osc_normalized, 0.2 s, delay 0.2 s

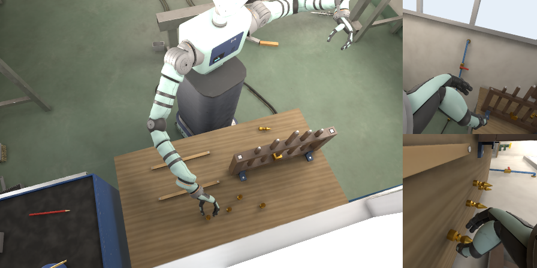R 624 -491 42, 63 -44 -64, 58 82 0, 34, tips 13 16 104, 17 62 105, 4 62 105. L 409 387 384, 23 -84 -50, -97 -26 0, 56, tips 13 -5 104, 18 -74 106, 4 -74 105. Base. Camera 710 -614 1224, -33 26 -91, 60 80 1

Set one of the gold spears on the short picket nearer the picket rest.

[0.004, -0.005, -0.003, 0.000, 0.000, 0.000, 0.15, 0.000, 0.000, 0.000, 0.000, 0.000, 0.000, 0.000, 0.000, 0.000, 0.000, 0.000, 0.000, 0.000, 0.000, 0.000, -0.39, 0.000, 0.000, 0.000, 0.000, 0.000, 0.000, 0.000, 0.000, 0.000, 0.000, 0.000, 0.000]
